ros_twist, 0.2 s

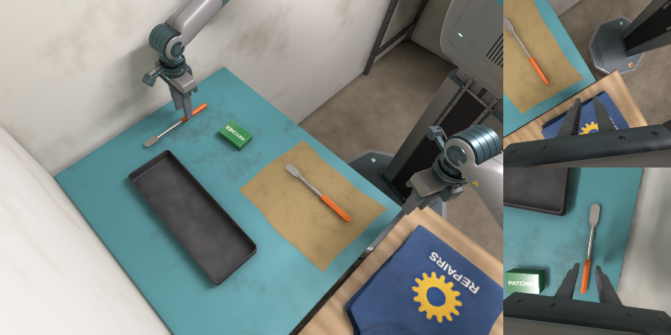R 734 -428 49, 0 0 -100, 23 -97 0, 38. L 378 178 110, 0 0 -100, -99 17 0, 29. Base. Camera 908 284 899, -26 -44 -86, -87 50 1

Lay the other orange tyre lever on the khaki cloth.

right_twist: {linear: {x: 0.001, y: 0.002, z: -0.084}, angular: {x: 0.00, y: 0.00, z: 0.00}}
right_gripper: {position: 0.038}
left_twist: {linear: {x: 0.000, y: 0.000, z: 0.000}, angular: {x: 0.00, y: 0.00, z: 0.00}}
left_gripper: {position: 0.029}
cmd_vel: {linear: {x: 0.000, y: 0.000}, angular: {z: 0.00}}
